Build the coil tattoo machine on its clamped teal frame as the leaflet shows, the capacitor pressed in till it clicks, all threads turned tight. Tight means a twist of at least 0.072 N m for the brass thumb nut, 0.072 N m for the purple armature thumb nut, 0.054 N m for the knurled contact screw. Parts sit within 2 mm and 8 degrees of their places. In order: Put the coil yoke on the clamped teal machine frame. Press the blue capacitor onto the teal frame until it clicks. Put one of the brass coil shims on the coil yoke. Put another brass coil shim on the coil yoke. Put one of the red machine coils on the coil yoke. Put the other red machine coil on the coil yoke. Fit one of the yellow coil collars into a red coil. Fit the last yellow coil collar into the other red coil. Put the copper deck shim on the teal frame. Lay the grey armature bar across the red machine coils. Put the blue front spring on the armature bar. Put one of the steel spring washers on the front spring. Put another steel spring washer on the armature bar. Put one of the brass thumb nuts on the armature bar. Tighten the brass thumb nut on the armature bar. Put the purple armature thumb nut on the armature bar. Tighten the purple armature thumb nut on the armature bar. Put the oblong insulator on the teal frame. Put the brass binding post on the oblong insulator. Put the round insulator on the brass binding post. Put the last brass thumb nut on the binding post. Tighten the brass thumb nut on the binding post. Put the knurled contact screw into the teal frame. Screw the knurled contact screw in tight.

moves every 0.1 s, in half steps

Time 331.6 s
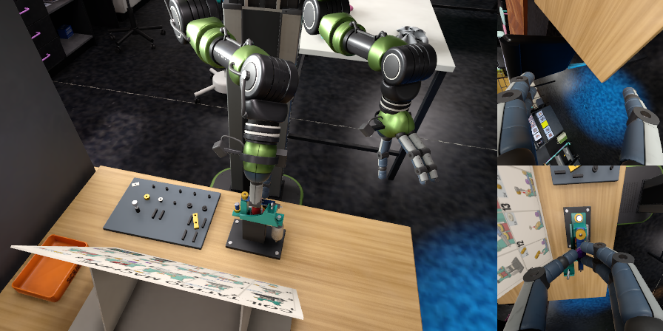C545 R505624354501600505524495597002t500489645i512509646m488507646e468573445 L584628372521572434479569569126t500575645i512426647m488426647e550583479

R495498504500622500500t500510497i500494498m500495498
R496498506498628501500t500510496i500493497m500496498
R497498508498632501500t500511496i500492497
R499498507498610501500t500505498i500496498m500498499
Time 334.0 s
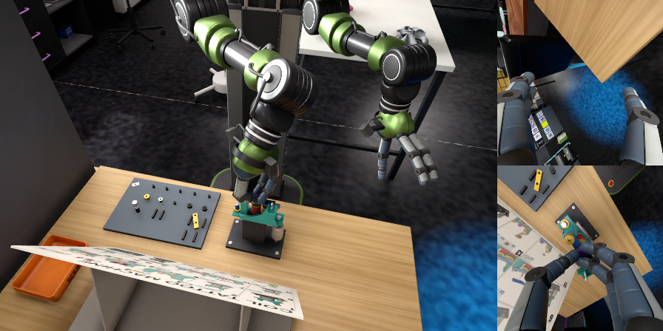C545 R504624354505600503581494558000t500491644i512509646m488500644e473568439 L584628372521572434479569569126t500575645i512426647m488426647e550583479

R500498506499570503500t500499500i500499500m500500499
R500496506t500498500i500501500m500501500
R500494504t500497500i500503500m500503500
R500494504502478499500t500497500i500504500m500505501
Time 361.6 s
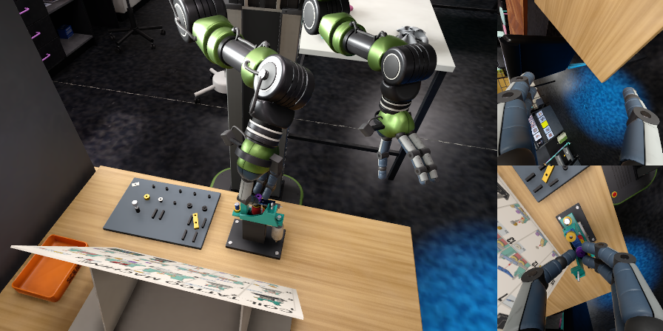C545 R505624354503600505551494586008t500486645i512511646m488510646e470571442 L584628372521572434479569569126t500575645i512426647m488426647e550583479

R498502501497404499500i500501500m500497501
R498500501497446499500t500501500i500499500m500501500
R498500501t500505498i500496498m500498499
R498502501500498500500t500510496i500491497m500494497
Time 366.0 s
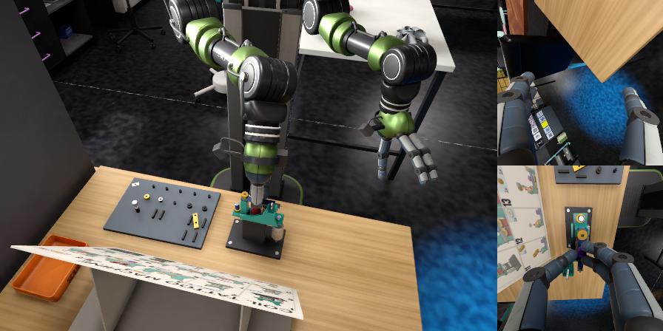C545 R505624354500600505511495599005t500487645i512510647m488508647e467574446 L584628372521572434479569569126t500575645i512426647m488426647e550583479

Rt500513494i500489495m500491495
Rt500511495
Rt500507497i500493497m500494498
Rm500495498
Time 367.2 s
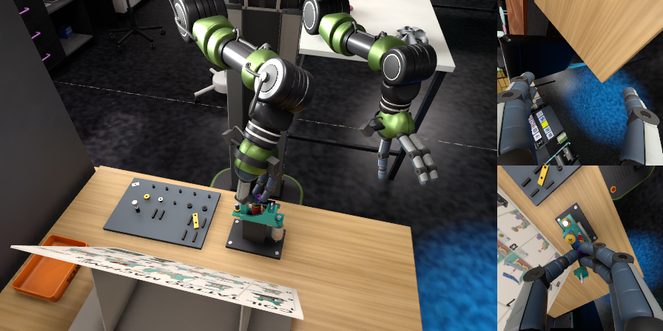C545 R504625354505600504573494568002t500489644i512508646m488507646e471570441 L584628372521572434479569569126t500575645i512426647m488426647e550583479

R498498505498616501500t500505498i500496498m500496498
R498498505499576503500t500501500i500499500m500499500
R499496503t500499500i500501500m500502500
R499494503t500498500i500503500m500503500
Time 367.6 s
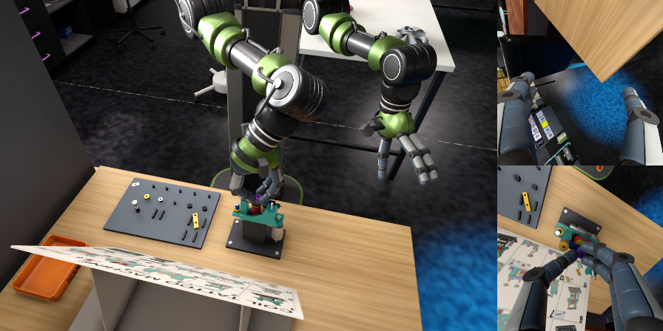C545 R504625355505600501595495531004t500488645i512509646m488508646e475566435 L584628372521572434479569569126t500575645i512426647m488426647e550583479

Rt500497500i500503500m500503500
hold
R498496501500482500500
R500498500502446499500t500501500i500502500m500503500
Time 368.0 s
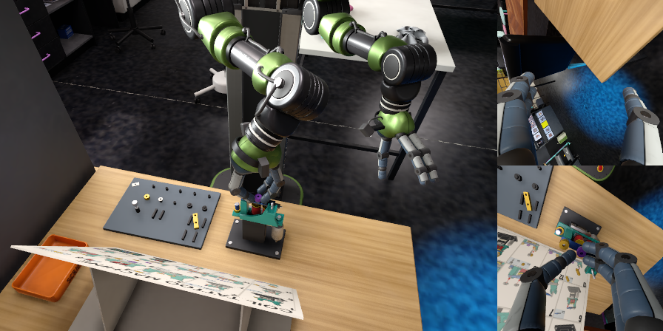C545 R504624354505600501593495536009t500485645i512512646m488511646e475565435 L584628372521572434479569569126t500575645i512426647m488426647e550583479

R500498500502408499500t500500501i500502500m500504500
R501498502500382500500i500502500m500503500
R498498501497372499500t500503500i500496500m500496500
R498500501497370499500t500505500m500496500
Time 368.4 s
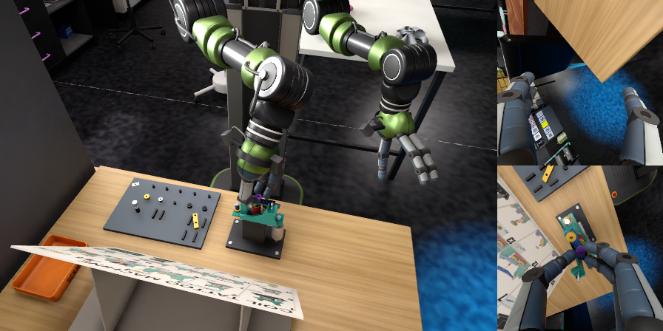C545 R504624354503600505551494586009t500487645i512512646m488512646e471571442 L584628372521572434479569569126t500575645i512426647m488426647e550583479

R500502500497384499500
R500502500497424499500t500499500i500495500m500496500
Ri500501500m500496500
Ri500501500
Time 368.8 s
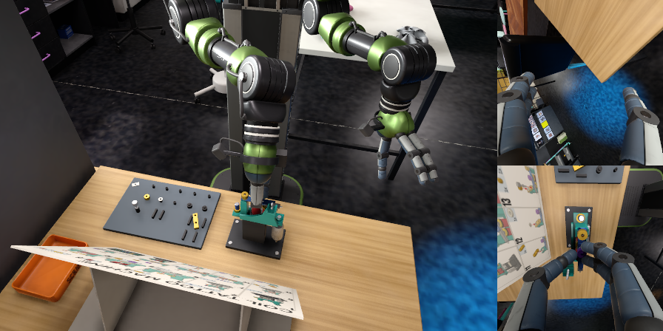C545 R505624354501600505511495599006t500487646i512510647m488509647e467574446 L584628372521572434479569569126t500575645i512426647m488426647e550583479

R499500503500514500500m500495500
R497500503500556500500t500505499i500495499m500497499
R495500504500594500500t500510496i500491497m500494497
R494500502500620500500t500512495i500490496m500493496
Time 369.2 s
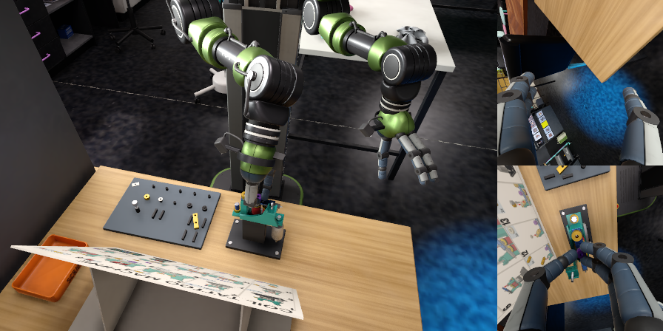C545 R504625354503600505543494590002t500488645i512508646m488507646e469573444 L584628372521572434479569569126t500575645i512426647m488426647e550583479

R497498503500628500500t500509496i500493497m500495497
R497498503498632501500t500510496i500493497m500493497
R497496503499616503500t500506498i500496499m500496498
R497496503499576503500t500501500i500499500m500499500
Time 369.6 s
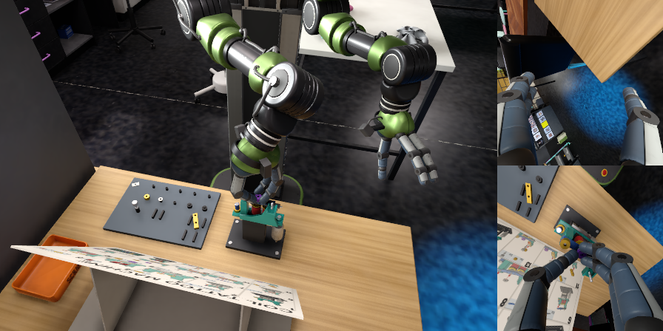C545 R504625355505600501592495539002t500489645i512508646m488508646e474567437 L584628372521572434479569569126t500575645i512426647m488426647e550583479

Rt500498500i500501500m500501500
R499494503t500497500i500502500m500502500
Rt500496500i500503500m500503500
R498494501502498499500
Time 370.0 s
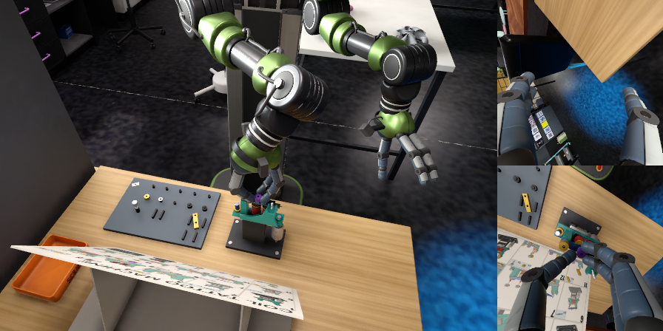C545 R504624355505600501595495531008t500485645i512511647m488510647e475565435 L584628372521572434479569569126t500575645i512426647m488426647e550583479

R498496501502482499500t500499500i500502499m500502500
R500498500500446500500t500501500
R501498502500408500500
R501498502500382500500
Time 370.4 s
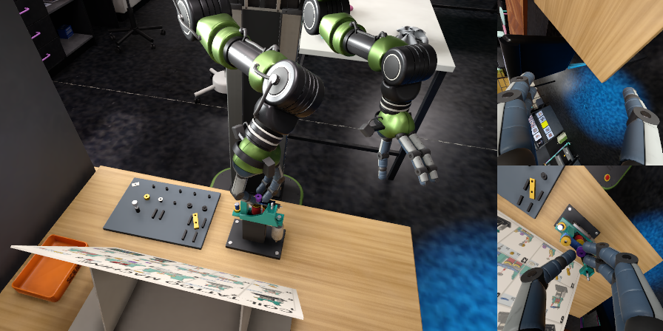C545 R504624354504600504579494561010t500485645i512512646m488512647e474567438 L584628372521572434479569569126t500575645i512426647m488426647e550583479

R500498500498372501500t500504501i500497501m500495500
R500500500497370499500
R500502500497384499500t500504500i500497501m500495500
R498502501497424499500t500500499m500495500
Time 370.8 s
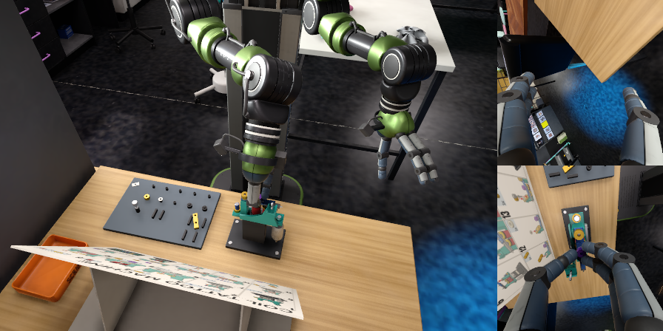C545 R505624354501600505520494598005t500488646i512511647m488508647e468573445 L584628372521572434479569569126t500575645i512426647m488426647e550583479

Rt500505497i500496498m500497498
Rt500510495i500492496m500495497
R497502503500514500500t500513494i500490495m500492495
R497500503500556500500t500509497i500494498m500495498
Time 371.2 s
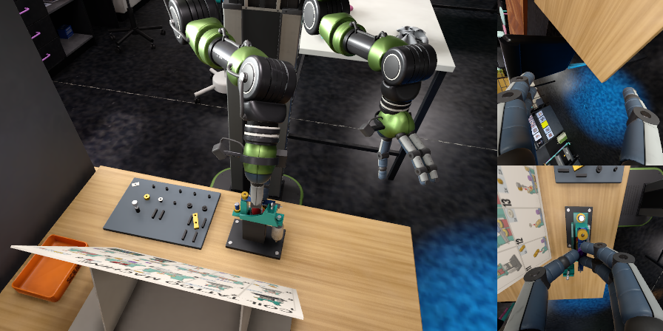C545 R505625354501600505516495599000t500490644i512509646m488506645e467574446 L584628372521572434479569569126t500575645i512426647m488426647e550583479

R495500504500594500500
R496498506500620500500i500494498m500495498
R496498506500628500500t500510496i500493497m500494497
R496500506500632500500t500511495i500492497m500493497
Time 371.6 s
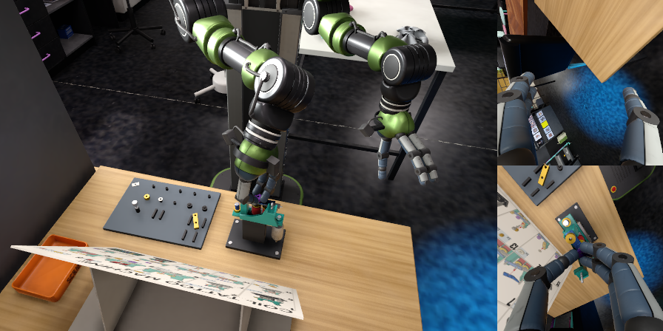C545 R504625354505600503573494568001t500489645i512508646m488506646e471570441 L584628372521572434479569569126t500575645i512426647m488426647e550583479

R498498505500616500500i500493497
R498498505499576503500t500505498i500498499m500498499
R500496504t500498500i500504500m500505500
Rt500494501i500507501m500508501
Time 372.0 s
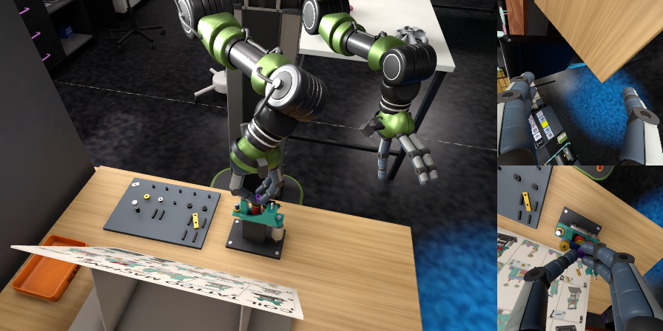C545 R504625355505600501595495532004t500488645i512510646m488509646e475566435 L584628372521572434479569569126t500575645i512426647m488426647e550583479

R501494502t500494501i500507501m500508501
Rt500495501i500506501
Rt500498500i500502500m500502500
hold
Rt500501500
